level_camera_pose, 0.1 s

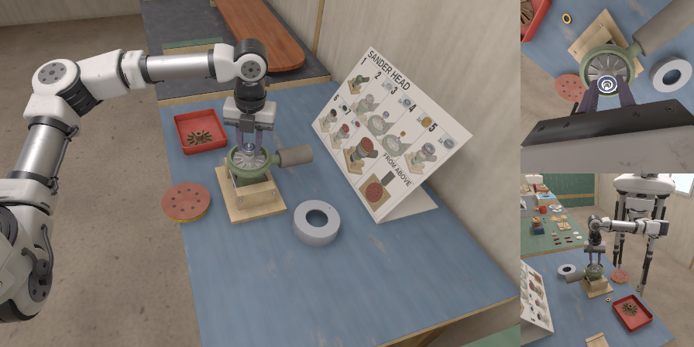R -12 545 608, -1 100 1, 99 1 -15, 32. Base. Camera 1512, 2 73 69, 100 -3 0
R497636402499600501599501485032 B500500500

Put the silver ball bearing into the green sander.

R497639402499600501599501485022
